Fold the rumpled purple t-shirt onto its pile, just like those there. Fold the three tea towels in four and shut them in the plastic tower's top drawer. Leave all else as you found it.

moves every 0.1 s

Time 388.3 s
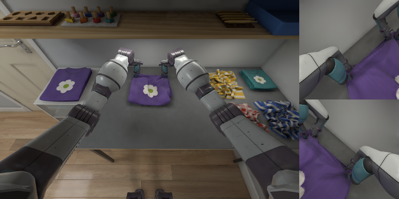C554 R532662436502600491480509598000t522543653i530562655m504559654e587614313 L475661439498600491480491403000t521458653i530436655m504440654e429617313 E500554

R500496496505500501500i498473487 L500495496505499499500t506459482
R499492495507500501500t505538483 L501492495506499499500
R499490495507500501500t505539483 L502489495507500499500
R499489495507500502500 L502489495507501498500
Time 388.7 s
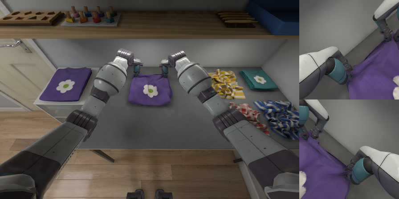C554 R531659434500600500480500598000t522543653i530561654m504558653e590617309 L476657437500600501480500402000t520457653i530436656m504441654e426620308 E500554

R499490495507500502500 L501490495507500498500m503511494
R499489492508500502500 L500489493508500498500
R500487489509500502500e516508483 L500487490509500498500
R501486487509500502500 L499486487509500498500
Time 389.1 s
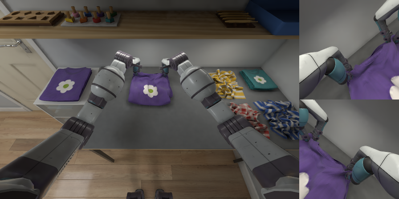C554 R531653431497599513480487597000t522543653i530561655m504558653e596620302 L476652434503599513480513403000t520457653i530435656m504441654e422625301 E500554

R501487487509500502500 L499486487510500498500
R500488488510500502500 L499487488510500498500
R500487488510500502500 L500488488509500498500
R501487488510500502500 L499488489510500498500
